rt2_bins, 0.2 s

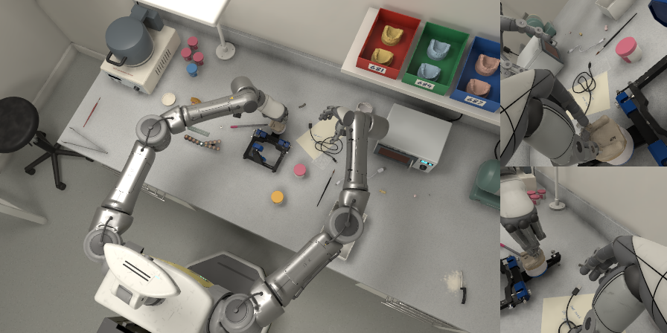R 800 -212 170, -32 34 -88, 78 62 -4, 82, tips 11 2 134, 25 100 136, 7 100 135, -11 100 132. L 785 -12 113, 19 -1 -98, 2 100 0, 13, tips 15 -30 135, 16 -71 136, 7 -47 80, -11 -43 71. Base. Camera 210 -364 1599, 23 23 -95, 43 -90 -12

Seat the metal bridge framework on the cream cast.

0 128 128 128 128 128 128 53 128 128 128 128 128 128 128 128 128 128 128 128 128 128 125 128 128 128 225 128 128 128 128 129 127 128 128 128 128 128 128 128 128 128
